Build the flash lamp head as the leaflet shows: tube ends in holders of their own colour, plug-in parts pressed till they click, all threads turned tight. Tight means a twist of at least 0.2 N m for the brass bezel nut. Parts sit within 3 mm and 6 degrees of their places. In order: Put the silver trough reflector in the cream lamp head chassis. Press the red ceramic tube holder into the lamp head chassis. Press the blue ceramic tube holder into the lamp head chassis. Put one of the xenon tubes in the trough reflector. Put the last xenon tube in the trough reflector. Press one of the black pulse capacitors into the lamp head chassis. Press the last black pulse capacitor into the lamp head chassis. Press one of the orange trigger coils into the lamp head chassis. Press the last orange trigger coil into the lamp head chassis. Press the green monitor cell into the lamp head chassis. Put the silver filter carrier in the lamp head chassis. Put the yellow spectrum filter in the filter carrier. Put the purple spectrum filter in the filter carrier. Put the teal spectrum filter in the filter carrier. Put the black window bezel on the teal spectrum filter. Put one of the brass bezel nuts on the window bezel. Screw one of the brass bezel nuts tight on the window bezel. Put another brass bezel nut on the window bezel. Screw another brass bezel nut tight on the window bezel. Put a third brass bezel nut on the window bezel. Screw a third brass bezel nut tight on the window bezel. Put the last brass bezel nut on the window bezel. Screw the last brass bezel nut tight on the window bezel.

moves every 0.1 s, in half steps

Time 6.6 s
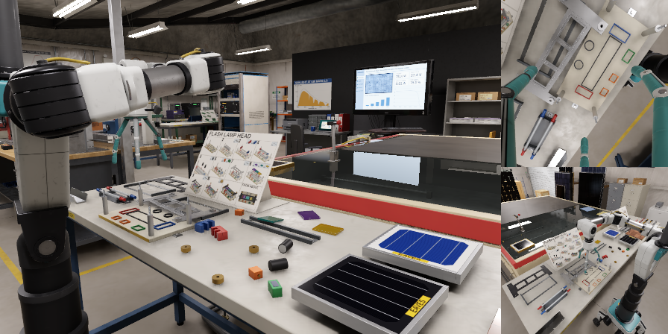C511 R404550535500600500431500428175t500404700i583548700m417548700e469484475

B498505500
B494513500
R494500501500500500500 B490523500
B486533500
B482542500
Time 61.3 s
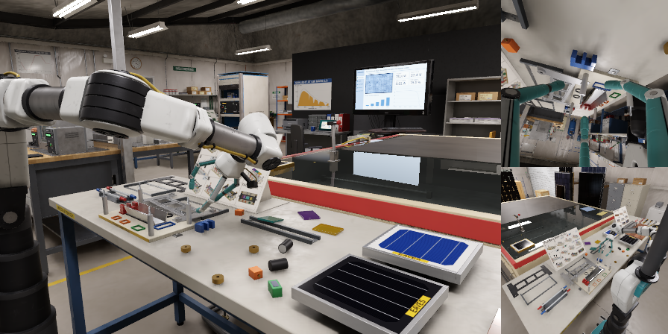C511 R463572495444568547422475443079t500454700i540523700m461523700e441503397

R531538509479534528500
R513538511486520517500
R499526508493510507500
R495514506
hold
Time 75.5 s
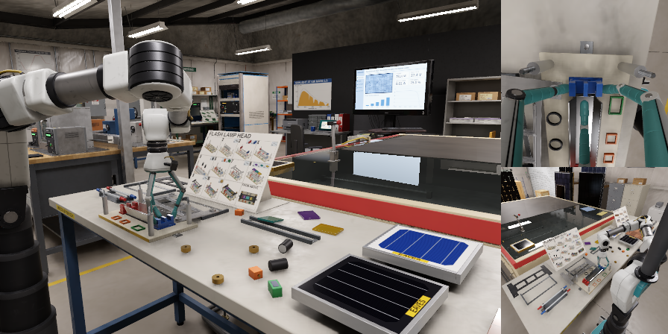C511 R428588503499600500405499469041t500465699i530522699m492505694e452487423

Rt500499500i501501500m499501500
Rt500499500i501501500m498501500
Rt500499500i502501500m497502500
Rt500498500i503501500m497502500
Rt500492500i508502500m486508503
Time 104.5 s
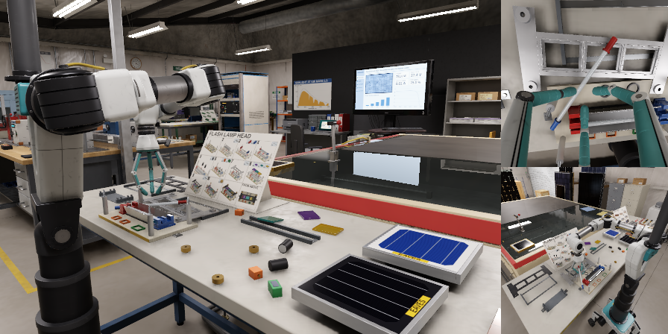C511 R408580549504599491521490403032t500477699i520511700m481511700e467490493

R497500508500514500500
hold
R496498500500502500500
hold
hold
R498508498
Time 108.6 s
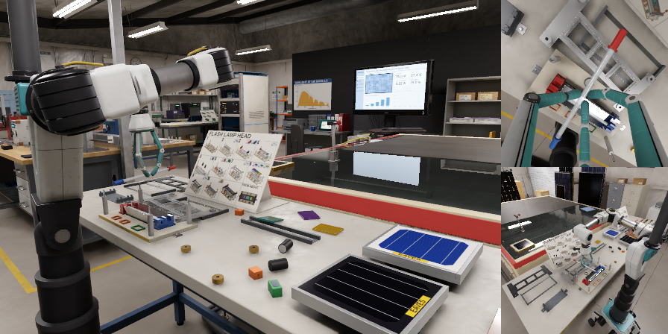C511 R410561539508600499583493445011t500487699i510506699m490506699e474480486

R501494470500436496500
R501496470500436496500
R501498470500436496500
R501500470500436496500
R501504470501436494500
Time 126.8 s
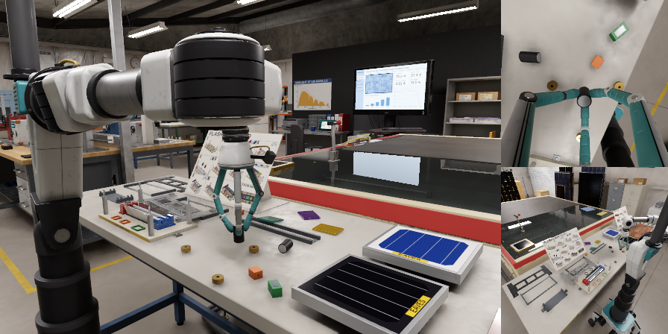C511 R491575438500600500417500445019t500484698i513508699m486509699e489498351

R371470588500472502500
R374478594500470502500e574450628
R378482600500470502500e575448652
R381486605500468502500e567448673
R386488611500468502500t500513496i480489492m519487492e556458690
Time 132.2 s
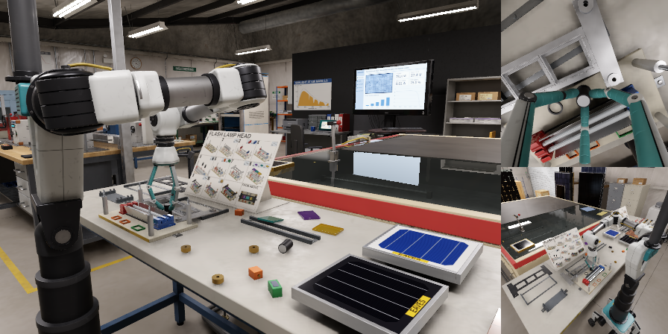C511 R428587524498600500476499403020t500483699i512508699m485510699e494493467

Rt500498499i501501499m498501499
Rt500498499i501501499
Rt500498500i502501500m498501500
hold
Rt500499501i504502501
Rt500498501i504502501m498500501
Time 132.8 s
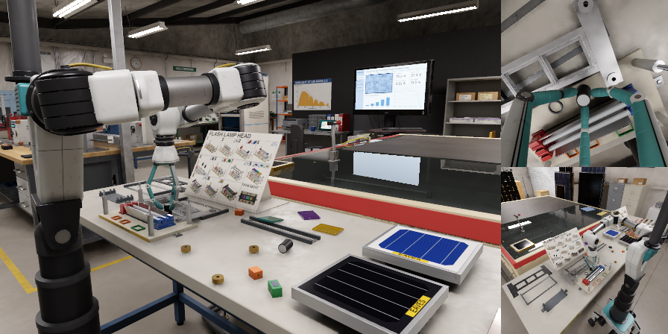C511 R428586524498600500476499403029t500479699i517510699m482511699e494493467

hold
hold
Rt500499500i502500500m499501500
hold
hold
R498500500
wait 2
R498478500
R500456500500502498500t500497500i502502500m497501500
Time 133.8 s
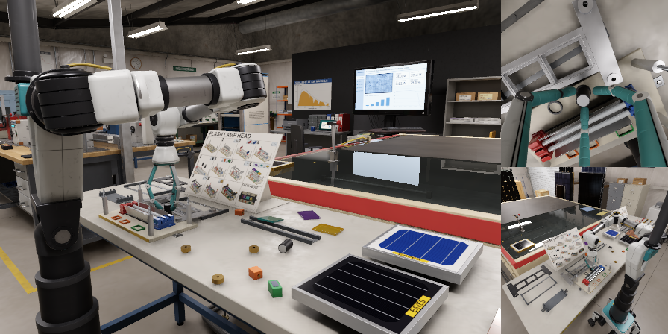C511 R429586524498600500476499403034t500477699i520511699m480512700e494493467

R507424493502508498500t500495500i504503500m496502500
R518406482504516496500m496502500
R540404460509534495500
R564414438515554493500
R587434416521572492500e552440360
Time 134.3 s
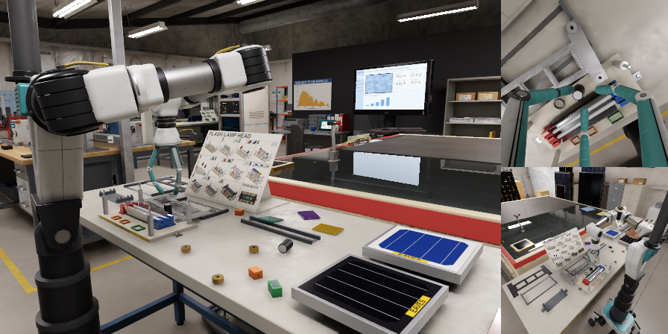C511 R434570520501600504461504408044t500472699i524514699m476514700e498483458

R602456404525584494500e555452333
R609474396528590497500e551472314
R611490392532594499500
R613500393534594501500
R611506392536592506500
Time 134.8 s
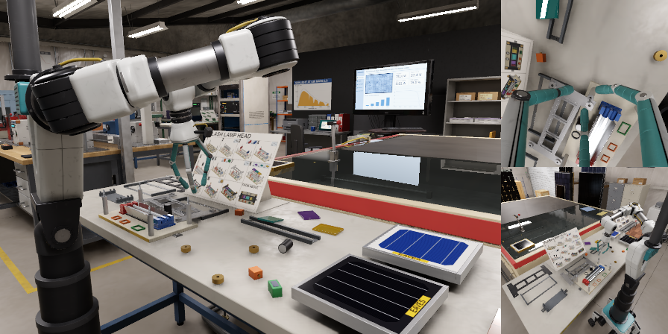C511 R455564503510598519420519444044t500472699i524514699m475514700e508477421

R613512393537592508500
R611518392539590512500e470560258
R613522393541590514500
R611526392544588518500
R613528393546586521500
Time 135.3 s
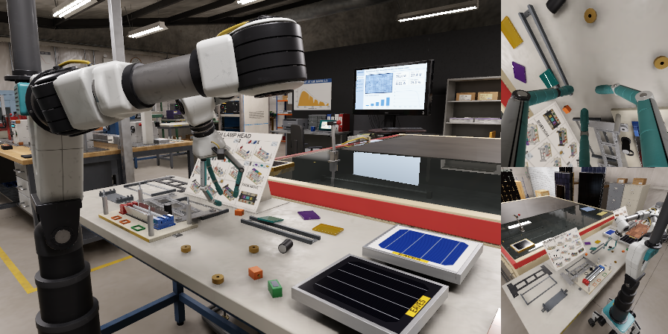C511 R482568481521590538402516514044t500472699i524514699m475514700e503490374

R613532393548584523500
R615534393550580525500
R615538397549578529500
R608542404547572529500
R597544415544562526500e376528411
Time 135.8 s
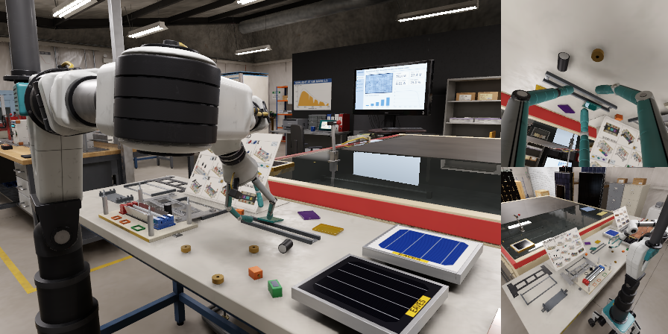C511 R503574463528581552422488561044t500472699i524514699m475514700e474503336

R574544439534546519500e417518446
R550538463525530513500e451512471
R526526484513516507500e479508490
R511514495
hold
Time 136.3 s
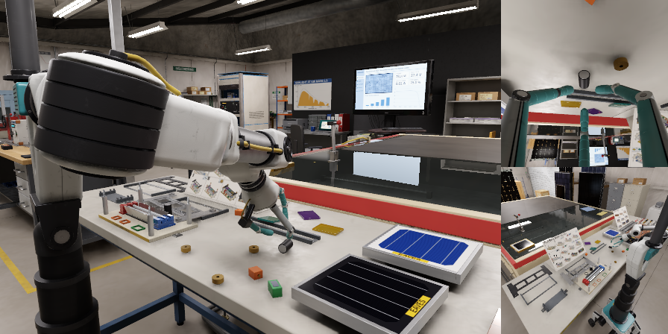C511 R517581454533574559443466575044t500472699i524514699m475514700e465506330

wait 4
R496496504
hold
hold
hold
R497504506
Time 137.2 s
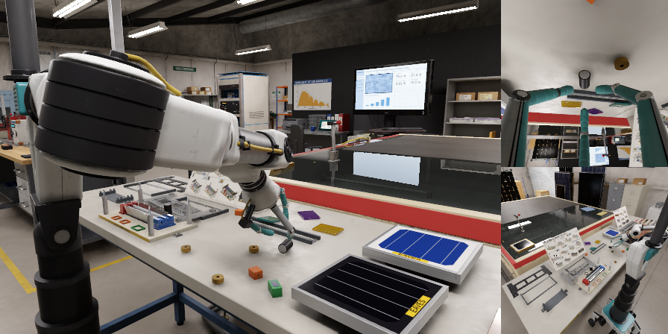C511 R517581454534574559443466575044t500472699i524514699m475514700e465506330

R501512508
R505526515
R506536517
R506544519
R506546519
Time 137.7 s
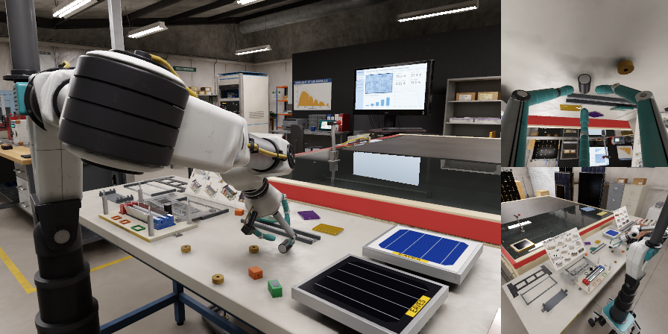C511 R518587456533574559443466575044t500472699i524514699m475514700e469505333

R504540517
R503530512
R499518508
hold
hold
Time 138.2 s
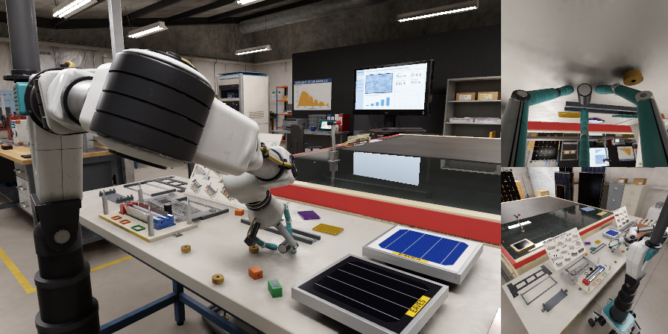C511 R519593458533574559443466575044t500472699i524514699m475514700e474505336

Rt500503500i498499500m503498500
Rt500508500i493496500m508496500
Rt500501500i498499500m503499500
Rt500504499i494497499m506497498
Rt500502500i499499500m502499500
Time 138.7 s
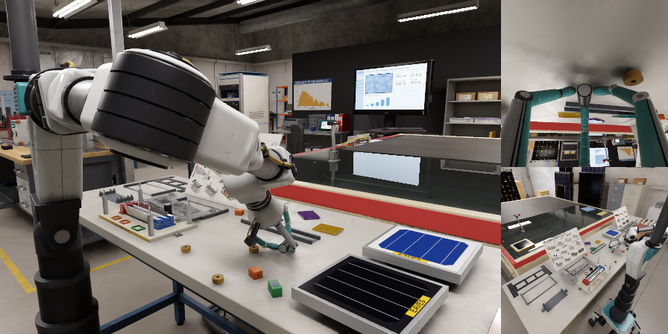C511 R519593458533574559443466575034t500476699i520512699m481512700e474505336

Rt500504500i497498500m504497500
Rt500503501i497498501
Rt500502499i497498499m502498499
Rt500504499i496497499m504497499
R498498502t500505498i495497498m506497498
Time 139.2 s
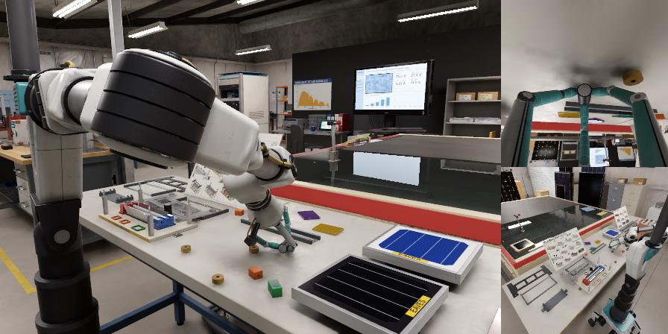C511 R519593458534574559443466575026t500480699i517510699m484509699e474505336

Rt500505499
hold
Ri495496499
hold
hold
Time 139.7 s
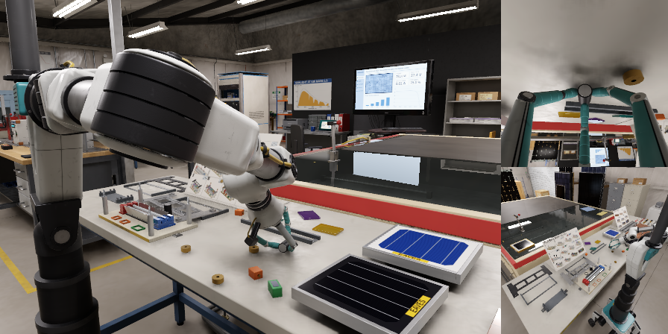C511 R520593458534574559443466575025t500481699i517511699m485509699e474505336

hold
hold
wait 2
R498496504490498497500i495495498m504498499
R499492508478492496500
R501486514459484492500
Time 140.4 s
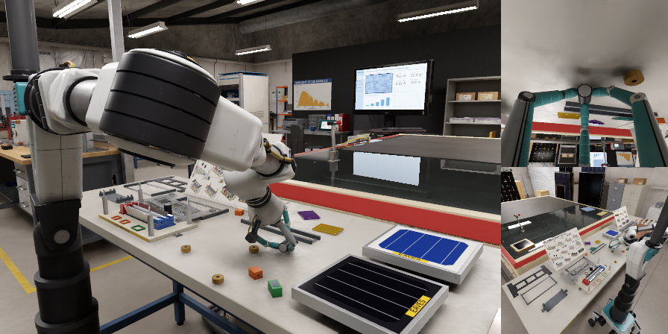C511 R520592459533577555441472576024t500481699i517510699m485509699e476505338

R504482520445478491500
R505480527431472491500
R507480531424468493500e614458632
R507482533420464496500e615450656
R509484533418464500500e605444675
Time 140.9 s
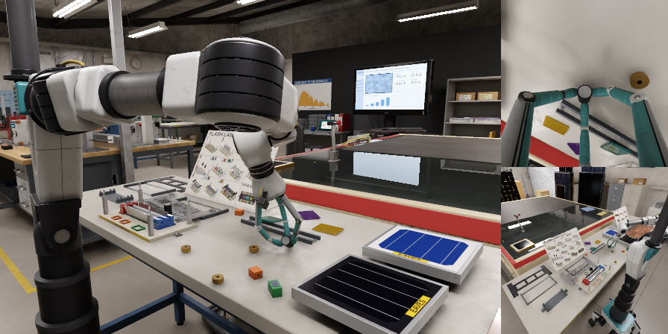C511 R521591461530593521425509566023t500481699i516510699m486508699e495498358

R509486533419462504500i495495498m502499500e589448682
R509490535419462508500
R509494535420460512500
R507498535422462516500
R507502533426464521500
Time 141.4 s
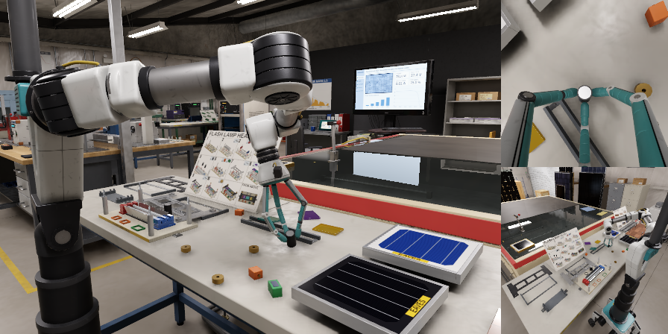C511 R523590465525595479411531535023t500481699i516510699m487508699e509490397

R505506531434468522500
R504506524446474519500
R502504518460482514500
R499502512477490508500
R497502508488494503500i496494498m500499500
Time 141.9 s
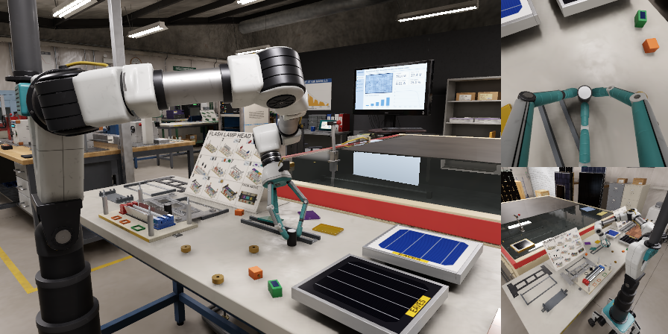C511 R524591468520584450404527508023t500481699i516510699m487508699e510492423

R495502506
R495502506
R495500506
R495500506t500503500i497496499
R495498506t500501500i499499500
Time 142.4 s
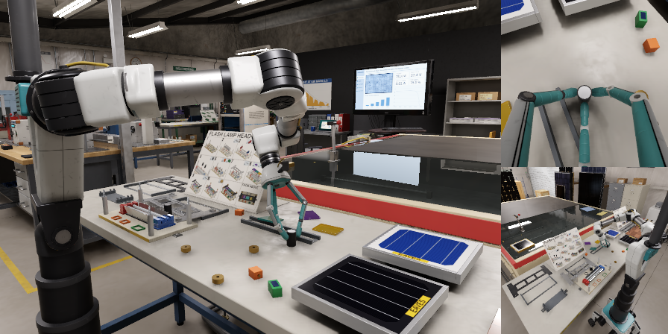C511 R523592469520583449404527506023t500480699i516510699m487508699e510492425

Rt500499500i501500500m499500500
Ri501501500m499501500
Rt500498500i502501500m498502500
Rt500498500i502501500m497502500
Rt500497500i503501500m497502500
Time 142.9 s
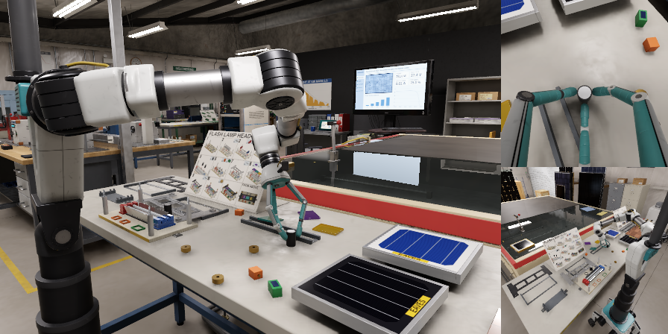C511 R523592469520583449404527506029t500478699i519511699m484510699e510492426

Rt500498500m495503500
hold
hold
R498498500502500500500t500497500i502501500m497502500
R498496498508500503500t500495500i504502500m496502500
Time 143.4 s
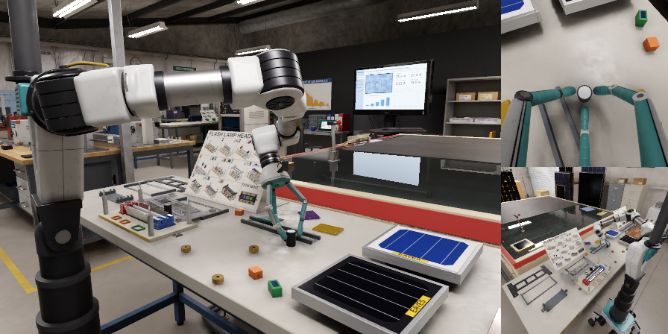C511 R523592469520584449404527506037t500475699i521512699m479513699e510492425

R500494496516500506500t500496500
R501490490527500511500
R501490486539500514500
R504488482548502519500
R504488480554502519500
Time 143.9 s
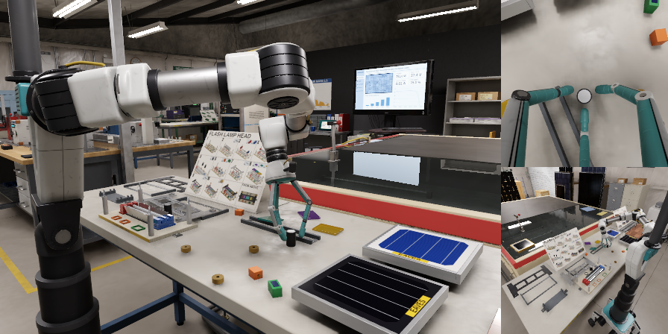C511 R524591468512594469402516512043t500472699i524514699m476514699e511492410

R506488480554500519500e483512352
R504490482549500517500
R503492486539500514500
R501494492529500511500
R500494496
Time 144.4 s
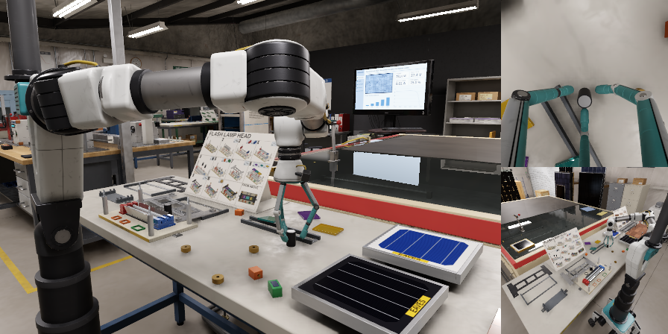C511 R524590467501600497401502514043t500472699i524514699m476514699e507494385

R498496498510500503500
hold
hold
hold
R498498502
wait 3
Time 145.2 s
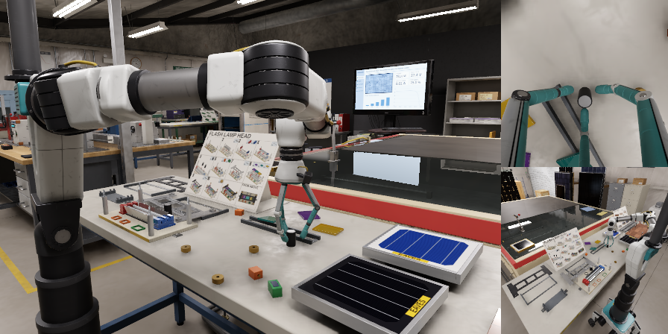C511 R524590467500600500401500514043t500472699i524514699m476514699e506495382

Rt500506500i495497500m504497500
Rt500511500i490495500m509495500
Rt500512500i490494500m510494500
Rt500503499i496498499m503498499
Rt500508498i490494497m510494497
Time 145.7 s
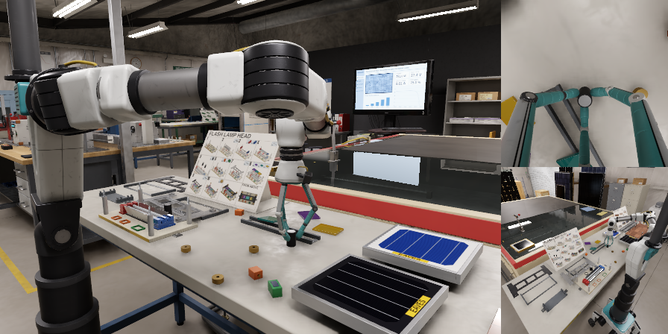C511 R524590467500600500401500514024t500482699i516509699m484509699e507495382

Rt500513495i483490493m517490493
Rt500516495i480488492m520489493
hold
Ri480489492
hold
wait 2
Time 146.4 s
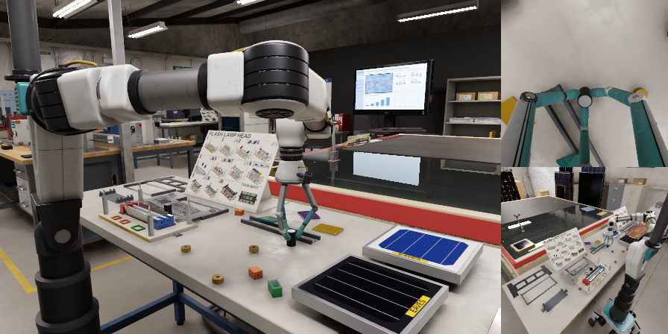C511 R524590467500600500401500514019t500485698i514508699m486508698e507495382

hold
R496496502
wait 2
R494478503
R485460509500498500500
R461444524500492500500
R434440542500484500500
R406440561500476500500
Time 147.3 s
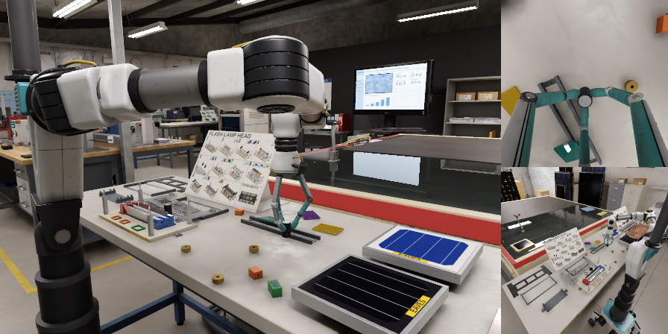C511 R520583470500600500401500511019t500485698i514508699m486508698e507493384

R386446575500472502500e513472556
R373454582500468502500
R367460585500468502500i479490492m519489492
R365464587500466500500
R363468587500466500500
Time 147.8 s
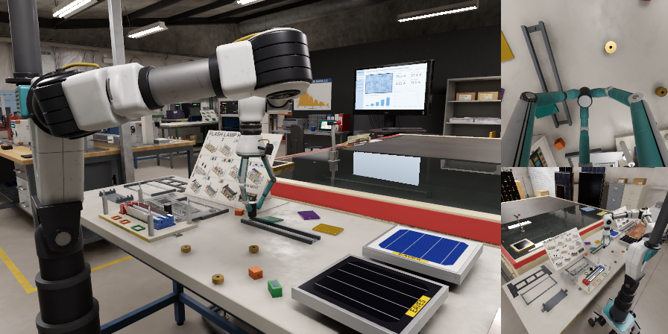C511 R496574486500600500401500490019t500485698i514508699m485508698e509487399

R363472587500466500500
R363476587500466502500e500480621
R363478587500466502500e491478630
R365480587500466502500
R363484587500466500500
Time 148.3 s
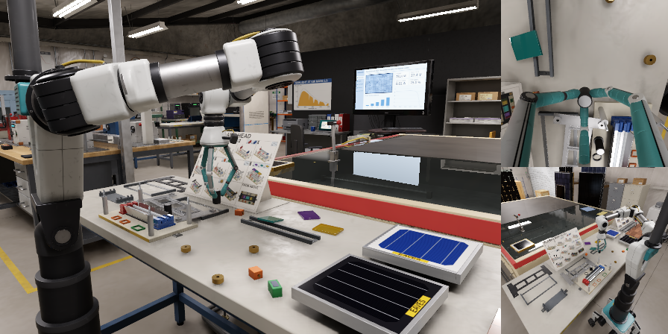C511 R469570503500600500406500467019t500485698i514508699m485508698e509482425

R363486587500466500500
R363488589502466500500i480490492m520490492
R363492589502466502500
R363496589502466502500e438496635
R363504587502466502500e428502634
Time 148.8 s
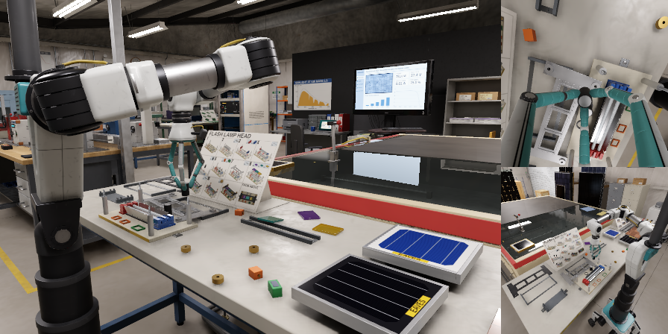C511 R442568520500600499416499445019t500485698i514508699m485508698e499481455

R365514585502468500500
R372526580502468500500
R393544568502474500500
R419558550502480500500
R449564529
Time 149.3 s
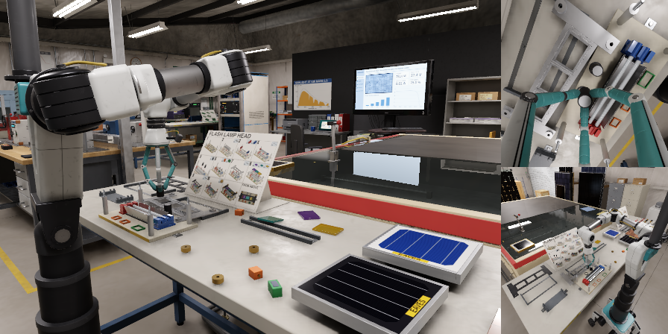C511 R419574535500600499429499430019t500485698i514508699m485508698e484485478

R474558516502494500500
R489540505
hold
hold
hold
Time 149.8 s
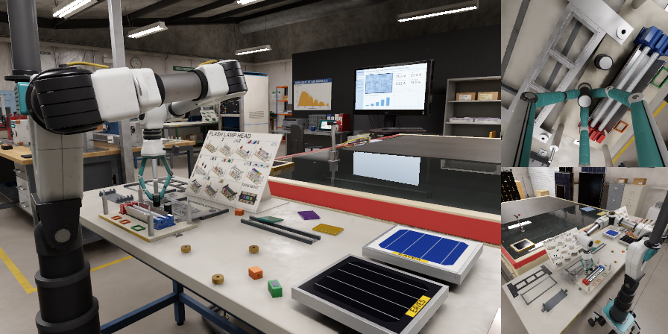C511 R416582537500600500431500428019t500485698i514508699m485508698e482489481

hold
Rt500513496m521490492
hold
hold
R498500500
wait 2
R498506500
R498514502498500500500
R496518502
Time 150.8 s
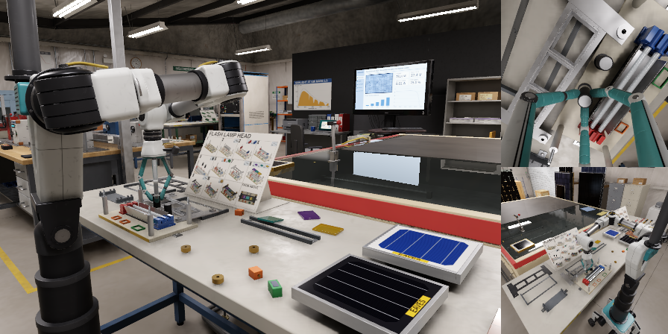C511 R416583537499600500431500428019t500485698i514508699m486509698e482490481

R496520502
R498518500
R498514500
R498508500
R498504500
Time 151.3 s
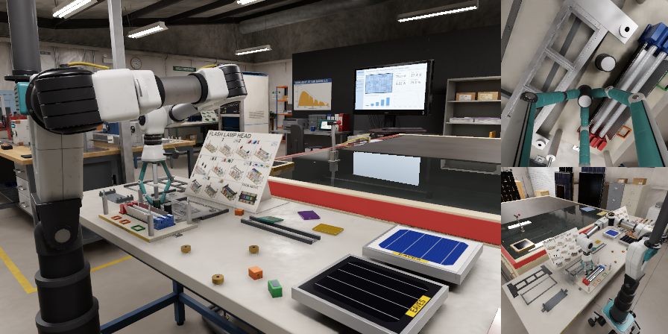C511 R416587537499600499431499428019t500485698i514508699m486509698e482492482

hold
hold
R498504500
R498510500
R498516500
R498520500
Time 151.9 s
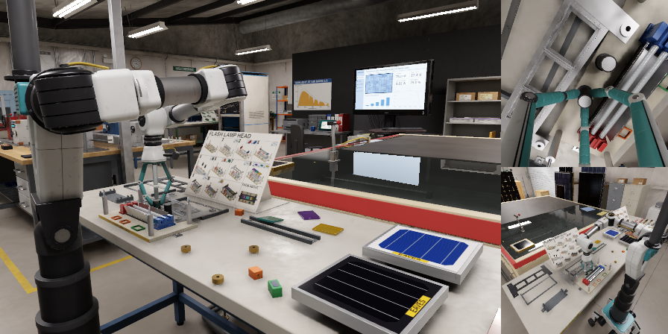C511 R416587537499600500431499428019t500485698i514508698m486509698e482492482

R498520500
R498518500
R498508500t500514495i481489493m519489493
R498500500
R498494500
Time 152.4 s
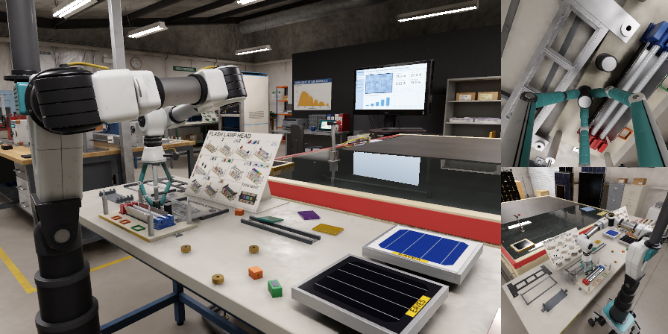C511 R416588537499600500431499428019t500485698i514508698m485508698e482493482

R498490500
R498490500
hold
hold
Rt500510497i485491495m515492495
Rt500503499i495497498m505497498
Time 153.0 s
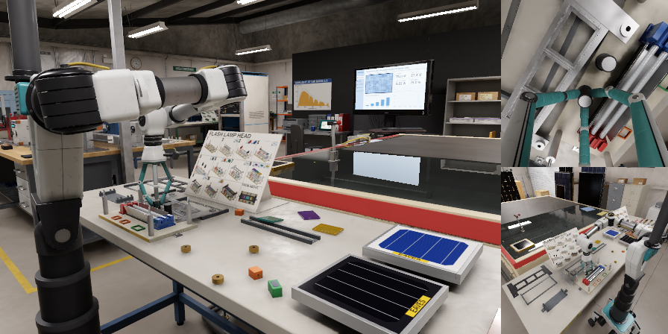C511 R416587537499600499431499428019t500485698i514508699m485508699e482492482

Rt500499500i501500500m499500500
Rt500499500i501501500m499500500
Rt500498500i501501500m499501500
Rt500498500i502501500m499501500
Rt500497500m498502500
hold
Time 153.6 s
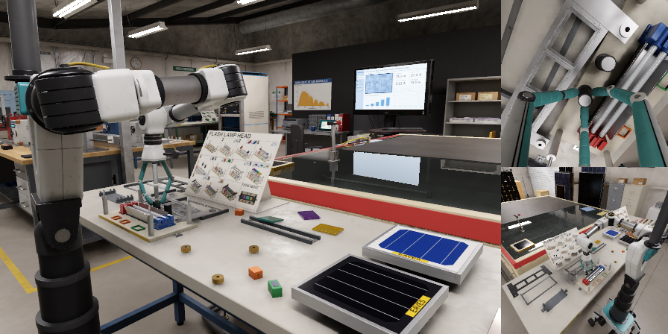C511 R416587537499600499431499428027t500481698i517510699m482510699e482492482

Rt500497501i502501500m498501500
Rt500497501i502501500
Ri502501500
Rt500498500m499501500
hold
Rt500499500i501500500
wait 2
R498478500
R498456496t500497500i503502500m497501500
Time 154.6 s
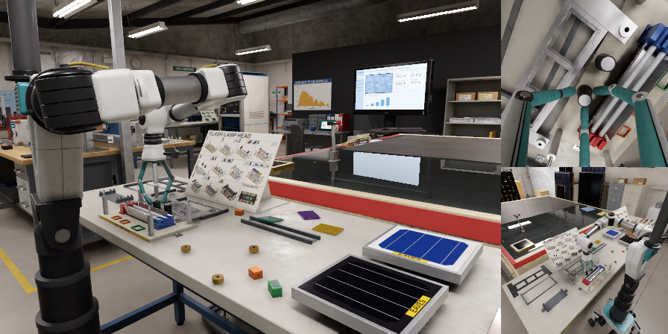C511 R416585537499600499431499428034t500477699i520512699m480512699e482492481

R507426487502502500500
R517410472504506502500
R538410445510510505500
R558422417513516507500
R575442391517520512500
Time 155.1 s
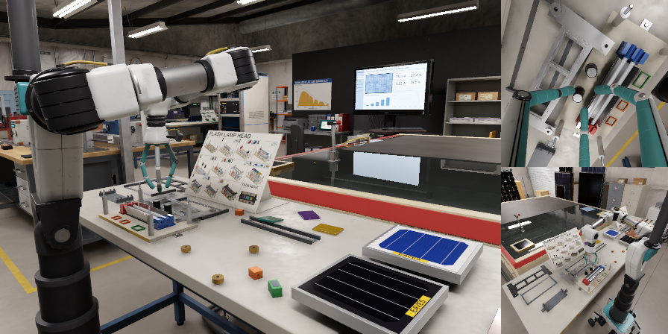C511 R422570528497600505426501432040t500474699i523513700m477513699e490483471

R587462374519524514500
R592478366519526514500
R594490363519526516500e579522269
R594500363517526516500e559532253
R594506365516526518500e535544232
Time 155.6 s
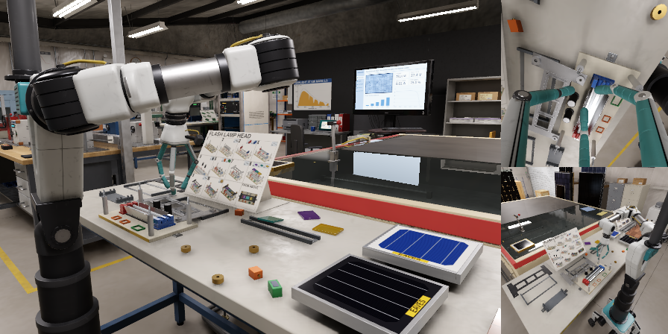C511 R441566503488597520416501447040t500474699i523513700m477513699e509484429

R592512364516524518500
R592514364516524518500
R592518364516524518500
R592520364516524520500
R592522364516524520500
